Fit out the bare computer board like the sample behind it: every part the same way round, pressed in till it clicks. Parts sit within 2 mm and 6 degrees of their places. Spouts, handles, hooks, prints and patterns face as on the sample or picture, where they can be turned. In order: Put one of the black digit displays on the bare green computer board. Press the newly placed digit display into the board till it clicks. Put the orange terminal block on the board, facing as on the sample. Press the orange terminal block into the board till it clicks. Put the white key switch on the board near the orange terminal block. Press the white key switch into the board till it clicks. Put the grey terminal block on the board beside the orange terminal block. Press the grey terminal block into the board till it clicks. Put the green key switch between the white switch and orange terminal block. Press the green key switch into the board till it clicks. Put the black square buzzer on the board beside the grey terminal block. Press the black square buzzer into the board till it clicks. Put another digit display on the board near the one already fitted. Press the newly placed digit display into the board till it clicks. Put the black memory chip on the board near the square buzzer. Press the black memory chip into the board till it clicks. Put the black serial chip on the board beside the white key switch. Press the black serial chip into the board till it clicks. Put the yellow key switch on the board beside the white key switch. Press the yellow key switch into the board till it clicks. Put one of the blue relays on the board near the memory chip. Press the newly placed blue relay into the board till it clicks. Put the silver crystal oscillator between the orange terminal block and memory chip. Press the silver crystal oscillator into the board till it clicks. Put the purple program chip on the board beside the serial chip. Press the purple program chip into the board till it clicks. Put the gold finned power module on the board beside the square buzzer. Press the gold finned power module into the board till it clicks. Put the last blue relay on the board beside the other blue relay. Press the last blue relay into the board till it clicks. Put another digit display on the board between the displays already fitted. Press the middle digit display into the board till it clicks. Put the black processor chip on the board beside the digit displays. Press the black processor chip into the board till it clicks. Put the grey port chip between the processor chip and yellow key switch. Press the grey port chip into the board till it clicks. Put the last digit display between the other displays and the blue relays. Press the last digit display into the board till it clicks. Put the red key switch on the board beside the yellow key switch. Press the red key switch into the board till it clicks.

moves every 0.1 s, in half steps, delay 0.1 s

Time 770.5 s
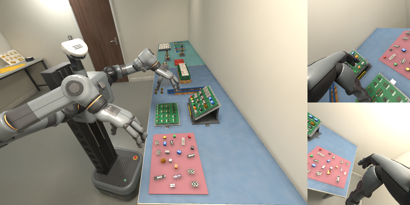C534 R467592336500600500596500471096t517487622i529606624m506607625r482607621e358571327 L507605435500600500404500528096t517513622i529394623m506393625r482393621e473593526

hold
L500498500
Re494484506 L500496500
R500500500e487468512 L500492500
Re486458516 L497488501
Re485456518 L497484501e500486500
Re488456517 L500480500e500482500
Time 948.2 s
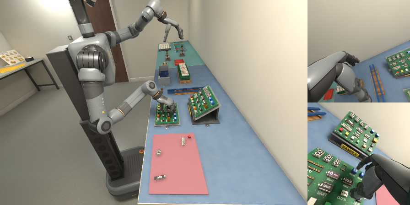C534 R506649435501600500598499480040t517508623i527586625m506544575r487541566e421612378 L527549505500600500403500477096t517513622i529394623m506393625r482393621e451537567

R478500380500494500500
R478500380499492502500e443430414
R476500379500492500500e446420419
R476500379498494499500e444414430
R476500379498494499500
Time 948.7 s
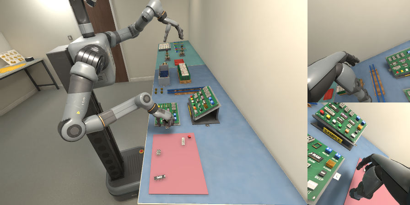C534 R500649402500600500599500487039t517508623i527584625m506544575r487541566e404595354 L527550505500600500403500477096t517513622i529394623m506393625r482393621e451537567

R478500380500492500500
R478500380500494500500
R479500378498494499500
R477500378498492499500e481410470
R477502378500492500500e491410471
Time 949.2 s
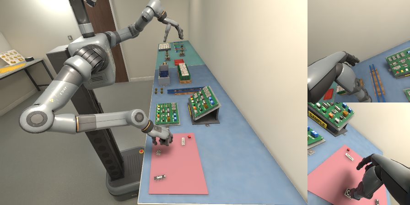C534 R493649368500600500600500494039t517508623i527584625m506544575r487541566e391570341 L527549505500600500403500477096t517513622i529394623m506393625r482393621e451537567

R480506383500494500500e502426477
R480514387498494499500e506444483
R483524403e510470489
R486532425500496500500e513490492
R491534454
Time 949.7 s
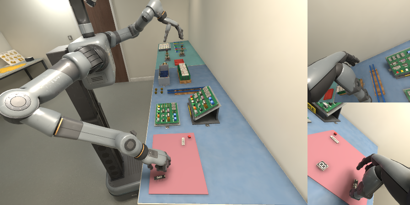C534 R488652340500600500600500499039t517508623i527584625m506544575r487541566e392552335 L527549505500600500403500477096t517513622i529394623m506393625r482393621e451537567

R497530480
R499520496
hold
hold
hold
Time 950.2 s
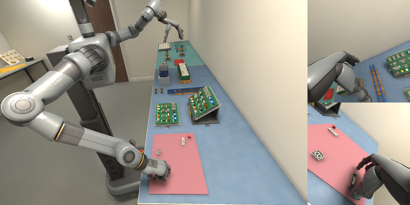C534 R487658334500600500600500500039t517508623i527584625m506544575r487541566e394554335 L527549505500600500403500477096t517513622i529394623m506393625r482393621e451537567

R499508497
R499516497500498500500
R498518499
R500516500t500502500i499497500
R500510500t500504500i499495500
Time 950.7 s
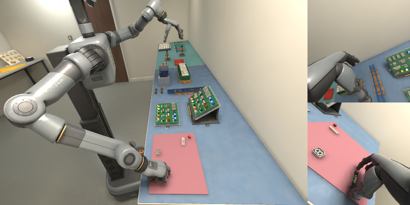C534 R487662334500600500600500501039t517508623i527584625m506544575r487541566e395556335 L527549505500600500403500477096t517513622i529394623m506393625r482393621e451537567

Ri499495500
Rt500504500i499495500
Ri499495500
Rt500503500i499495500
Rt501500500i500499500
Rt501502500i500498500m500500498r500500499
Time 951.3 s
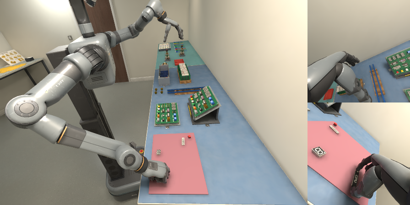C534 R487662334500600500600500501032t517513623i526578625m506544575r487541566e395557335 L527549505500600500403500477096t517513622i529394623m506393625r482393621e451537567

Rt501503500i500496500m500500497r500500497
Rt500504500m500500497
Rm500500497r500500497
hold
R500498500
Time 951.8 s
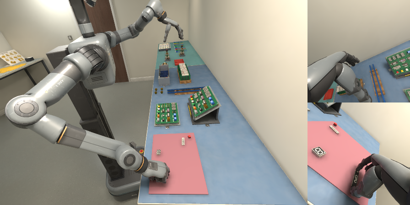C534 R487662334500600500600500501031t517513623i526578625m506544571r487541563e395557335 L527549505500600500403500477096t517513622i529394623m506393625r482393621e451537567

R500494500
R501486503
R502476507500498500500
R504464525500494500500
R507454541500490500500e487478502
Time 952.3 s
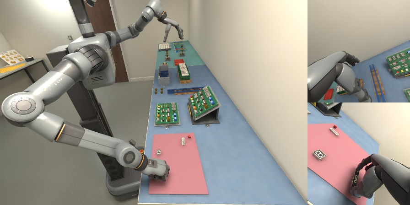C534 R487658335500600500600500502031t517513624i526577625m506544570r487541562e394554335 L527549505500600500403500477096t517513622i529394623m506393625r482393621e451537567

R510456567500480500500e478498509
R512464598500470500500
R517476616500466500500
R518490623500464500500
R520498624500464500500
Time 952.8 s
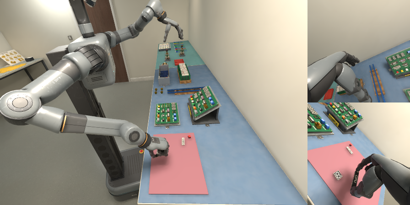C534 R491649359500600499597500526031t517513624i526577625m506544570r487541562e393553335 L526549505500600500403500477096t517513622i529394623m506393625r482393621e451537567

R520500624500464500500
R518498623502464501500
R518498623502464501500
R518500623500466500500
R520500624502466501500
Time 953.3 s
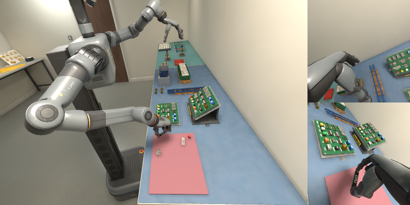C534 R496649393500600499582500557031t517513624i526577625m506544570r487541562e409561332 L527549505500600500403500477096t517513622i529394623m506393625r482393621e451537567

R521500622502464501500
R519500621502464501500
R520500624502464501500
R520500624502464501500
R520500624502464501500
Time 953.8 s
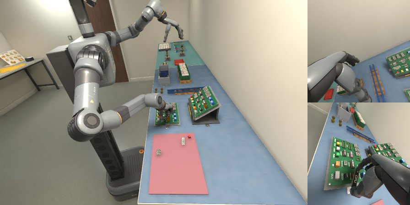C534 R501649423500600499561500579031t517513624i526577625m506544570r487541562e434577336 L527549505500600500403500477096t517513622i529394623m506393625r482393621e451537567

R520500624502464501500
R520502624502466501500
R520506619502466501500
R516512605502470501500
R513520585502476501500
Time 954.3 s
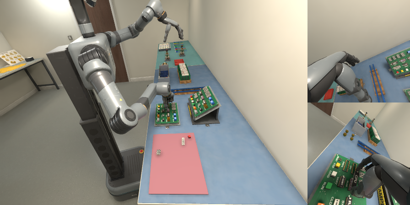C534 R507650460500600500528500596031t517513624i526577625m506544570r487541562e459591355 L527549505500600500403500477096t517513622i529394623m506393625r482393621e451537567

R507524558503484499500
R505524529503492499500
R501516509
R500506500
hold
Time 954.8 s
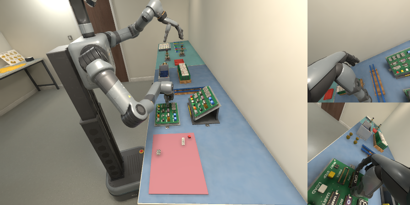C534 R508655471500600500518500598031t517513624i526577625m506544570r487541562e468595367 L527549505500600500403500477096t517513622i529394623m506393625r482393621e451537567

R500500500500500500500
hold
R500502500
R500506500500502500500
R500508500
R501506503
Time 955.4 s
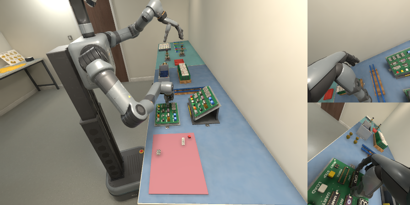C534 R509656471500600500519500598031t517513624i526577625m506544570r487541562e467595367 L527550505500600500403500477096t517513622i529394623m506393625r482393621e451537567

R501506503
R500506500
R500506500
hold
hold
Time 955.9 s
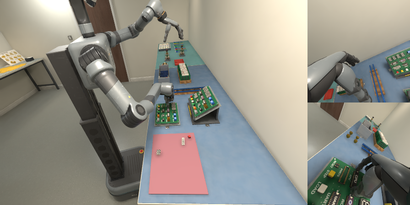C534 R509658471500600500519500598031t517513624i526577625m506544570r487541562e467595368 L527549505500600500403500477096t517513622i529394623m506393625r482393621e451537567

Rt500502500i500498500
Rt500501500i500499500
R500500500t500499500i500501500
Rt500499500i500502500
R501498498t500498500i500502500
Rt500497500i500503500
R500492500i500504500m500500501
R499488502t500499500m500500502r500500502
R499488508m500500503r500500503
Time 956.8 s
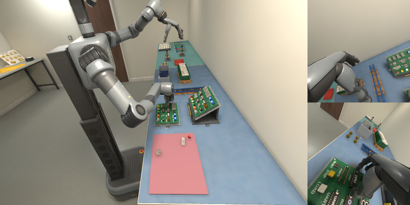C534 R509657471500600500519500598037t516509624i527582625m506544571r487541562e467595367 L527550505500600500403500477096t517513622i529394623m506393625r482393621e451537567

R500490517m500500503r500500504
R501494528
R503498533m500500502
R501500532m500500501
R502502524
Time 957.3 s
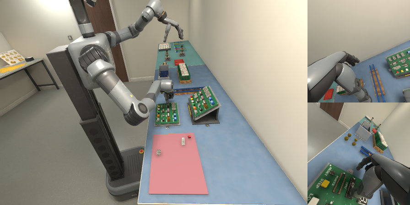C534 R509655478500600500519500598037t516509623i527583625m506544575r487541566e469596372 L527549505500600500403500477096t517513622i529394623m506393625r482393621e451537567

R500508513
R499516504
R496526499
R495538496t501502500
R496540494
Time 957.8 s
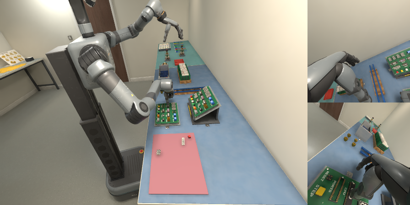C534 R509656481501600500519500598039t516507623i527583625m506544575r487541566e470598375 L526549505500600500403500477096t517513622i529394623m506393625r482393621e451537567

Rt502505501
R499538491t503506502
Rt504507502
R498536489t504506502i500502500
R497524490t504506501
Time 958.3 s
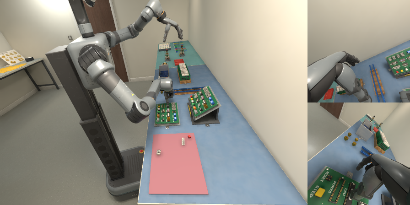C534 R509656481501600498519502598041t515506623i527583625m506544575r487541566e471598377 L526549505500600500403500477096t517513622i529394623m506393625r482393621e451537567

R498508489t504506501
R500486477
R503468461t504503500
R508462429504502499500t500498500
R512472398503504499500t498496499
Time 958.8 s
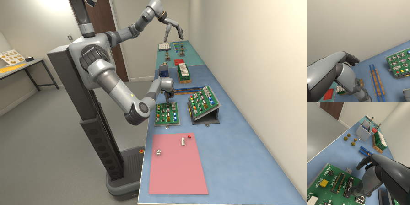C534 R510653476500600499519501598035t519512624i527584625m506544575r487541567e470596371 L527550505500600500403499477096t517513622i529394623m506393625r482393621e451537567

R516484381
R519492373500504500500
R522498372499506502500
R519500373
R519500373500504500500e466428439
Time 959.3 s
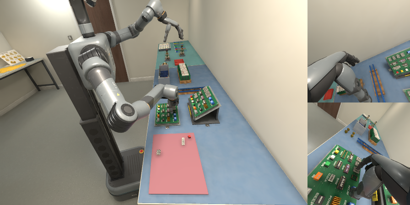C534 R515649441500600500524500597039t517508624i527585625m506544575r487541567e462581348 L527549505500600500403500477096t517513622i529394623m506393625r482393621e451537567

R520500371500504500500e467428450
R520500371499504502500
R521500374499504502500
R520506376498504499500
R518512381498504499500
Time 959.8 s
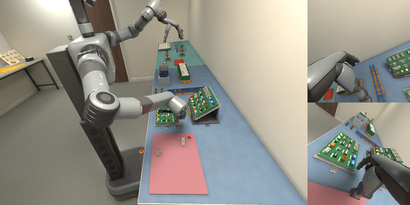C534 R520649409500600500527499596039t517508624i527585625m506544575r487541567e454561335 L526549505500600500403500477096t517513622i529394623m506393625r482393621e451537567

R514522399499504502500
R512530424
R507532456
R503528480
R500516494
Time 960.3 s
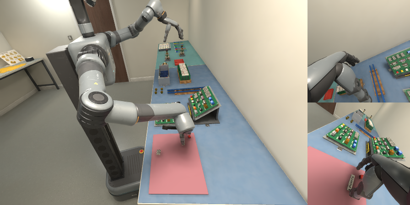C534 R523656384500600500529500596040t517508624i527585625m506544575r487541567e450559333 L527549505500600500403500477096t517513622i529394623m506393625r482393621e451537567

hold
hold
hold
R500506500
R500514500
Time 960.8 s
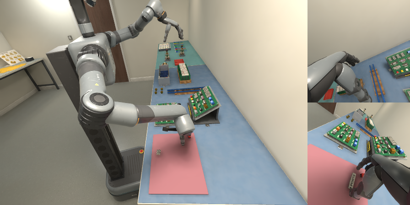C534 R523657384500600500529500596040t517508624i527585625m506544575r487541567e450560333 L527549505500600500403500477096t517513622i529394623m506393625r482393621e451537567

R500520500
R500522500
R500518500
R500510500t500503500i500498500
R500504500t500505500i500496500
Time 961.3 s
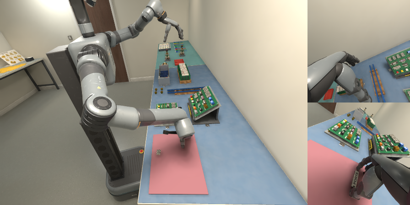C534 R523662384500600500529500596039t517508624i527585625m506544575r487541567e450564335 L527549505500600500403500477096t517513622i529394623m506393625r482393621e451537567

hold
R500502500t500503500i500495500
Rt500502500i500495500
Rt500502500
Rt500503500i500495500
Rt500499500i500499500
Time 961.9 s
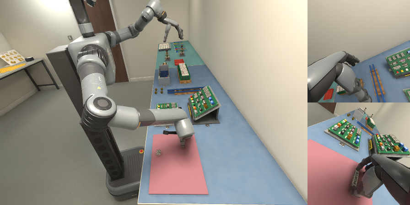C534 R523662384500600500529500596032t517513624i527580625m506544575r487541567e450565335 L527549505500600500403500477096t517513622i529394623m506393625r482393621e451537567

Rt500502500i500496499m500500499r500500499
Rm500500497r500500497
Rt500503500
Ri500497500m500500497r500500497
R500498500t500503500
R500494500
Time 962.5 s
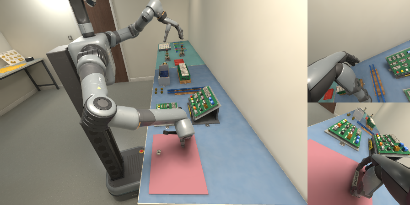C534 R523663384500600500529500596031t517513624i526578625m506544572r487541564e450565335 L527549505500600500403500477096t517513622i529394623m506393625r482393621e451537567

R500484500m500500499
R499474502
R497462509500490500500
R493454521500478500500e512472496
R489460537500462500500
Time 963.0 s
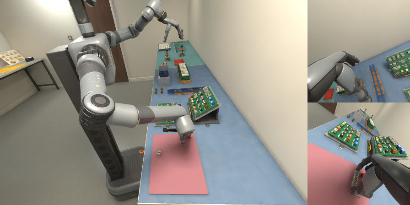C534 R523658384500600500528500596031t517513624i526578625m506544570r487541562e450561334 L527549505500600500403500477096t517513622i529394623m506393625r482393621e451537567

R487472549500450500500
R485482554502444501500
R485488556501440503500
R482492557499438502500
R482494557500438500500
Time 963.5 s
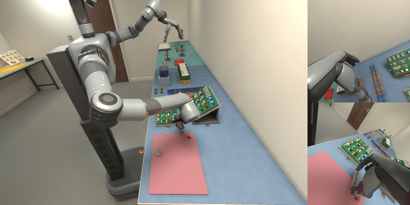C534 R519650397500600500480500598031t517513624i526578625m506544570r487541562e457564337 L527549505500600500403500477096t517513622i529394623m506393625r482393621e452537567

R484496558500438500500t501504500
R484498558500438500500
R484500558500440500500
R484500558499440502500e550520549
R484500558499438502500
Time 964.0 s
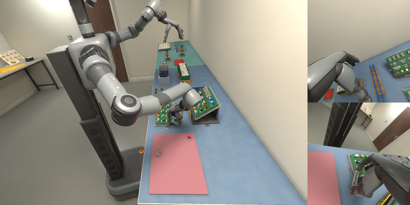C534 R515649412500600500433500574031t517514624i526578625m506544570r487541562e469573347 L527549505500600500403500477096t517513622i529394623m506393625r482393621e452537567

R482500557500438500500
R482500557500440500500
R481500559500440500500
R481500559500440500500
R484500558498440499500
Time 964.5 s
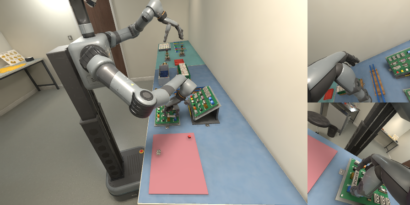C534 R510649429500600500402500519031t517514624i526578625m506544570r487541562e481578363 L527549505500600500403500477096t517513622i529394623m506393625r482393621e452537567

R484500558498438499500e536502568
R483500560500438500500e544480568
R482500557500440500500e548464570
R482498557500440500500e542462574
R482500557500440500500e534466578
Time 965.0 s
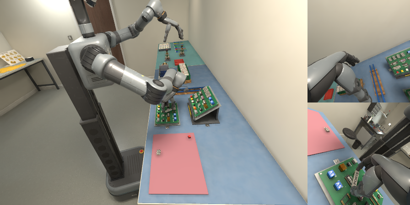C534 R506649445500600499408500461031t517514624i526578625m506544570r487541562e493575382 L527549505500600500403500477096t517513622i529394623m506393625r482393621e452537567

R484502558500440500500e529464580
R484502558502438501500e520472581
R482502557502438501500e514470581
R483506555501442498500e505478576
R484508552501446498500e500482572
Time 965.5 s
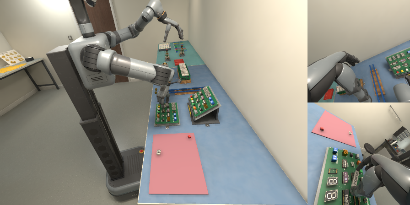C534 R501650461500600500446500416031t517514624i526578625m506544570r487541562e500567405 L527550505500600500403500477096t517513622i529394623m506393625r482393621e451537567

R487512544500454500500e497480563
R491516533500464500500e494488549
R493520519500480500500
R495524507503492499500
R500516500
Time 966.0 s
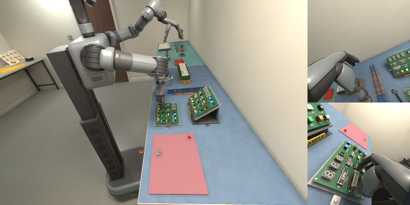C534 R498653472501600499481499402031t517514624i526578625m506544570r487541562e498564420 L527549505500600500403500477096t517513622i529394623m506393625r482393621e451537567

R501506498
R500500500
hold
hold
R499502497502500501500
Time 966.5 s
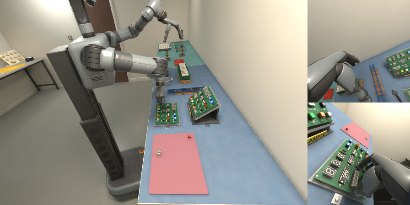C534 R498656472501600500482501402031t517514624i526578625m506544570r487541562e498565420 L527550505500600500403500477096t517513622i529394623m506393625r482393621e451537567

R499506496
R499508496502500501500
R498508499
R498506499
R498506499
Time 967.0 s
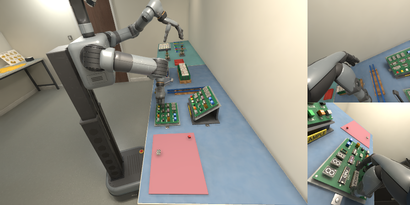C534 R498657471501600502482502402031t517514624i526578625m506544570r487541562e498566419 L527549505500600500403500477096t517513622i529394623m506393625r482393621e451537567

R500506500
R500504500
hold
hold
Rt500502500i500498500
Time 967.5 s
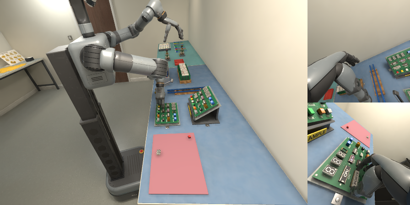C534 R498658471501600502482502402031t517514624i526578625m506544570r487541562e498566419 L527549505500600500403500477096t517513622i529394623m506393625r482393621e451537567

R500500500500502500500t500501500i500501500
Rt500499500
R500500500500500500500t500498500i500502500
R501498498t500497500i500502500
R500496500t500497500i500503500
R500492500
R499488502m500500502r500500502
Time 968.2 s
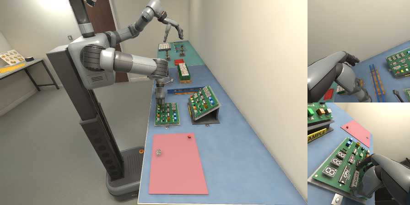C534 R498658471501600502481502402035t517511624i527581625m506544570r487541562e498566419 L527550505500600500403500477096t517513622i529394623m506393625r482393621e451537567

R499488508m500500503r500500503
R500490517m500500504r500500503
R500494530498500499500r500500502
R501498539
R502500537497498501500m500500501r500500501
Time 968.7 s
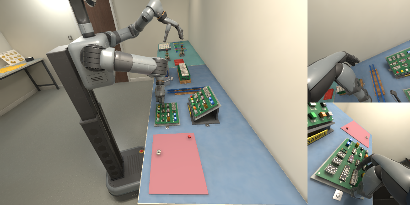C534 R498655474501600502481502402037t517510624i527582625m506544574r487541565e497565422 L527549505500600500403500477096t517513622i529394623m506393625r482393621e451537567

R502502526
R500508513
R501514503
R501520498
R501528496
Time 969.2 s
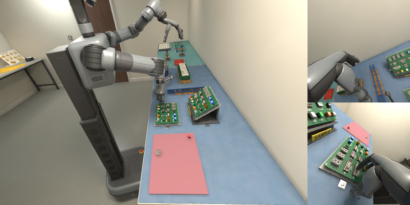C534 R498656481500600500482500402037t517509624i527583625m506544575r487541567e494567429 L526549505500600500403500477096t517513622i529394623m506393625r482393621e451537567

R501526498
hold
Ri500501501
R501524496
R501522496t500502500i500497501
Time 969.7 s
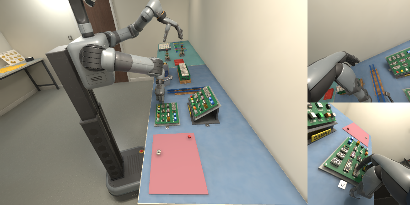C534 R498656481501600497482497402037t517509624i527582624m506544575r487541567e493568430 L526549505500600500403500477096t517513622i529394623m506393625r482393621e451537567

R501510496t500507500i499495501
R501496492t500510500
R499478472506502500500i499495501e527476459
R495462443t500502500i499495500
R489464409502504501500t500502500i499496500
